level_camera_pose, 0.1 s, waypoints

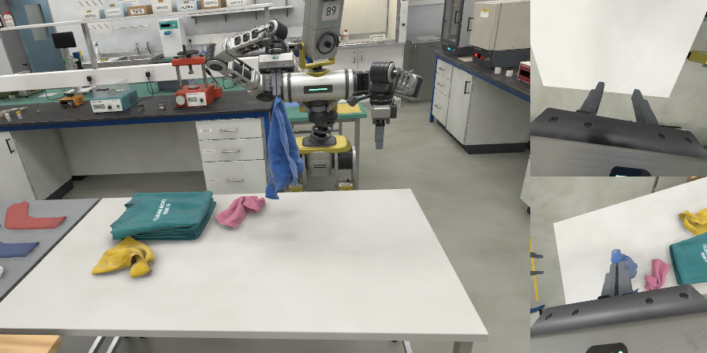R 14 281 1225, -6 85 -53, -99 0 11, 2. L 312 429 1106, -1 100 0, 21 0 98, 50. Base. Camera 1571, -4 42 91, 100 8 0
R503570556494585447401500511002 L578607526499600500521500598050 B500500500

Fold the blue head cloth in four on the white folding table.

R503570556494585447401500511003 L578607526500600500522500598050 B500500499
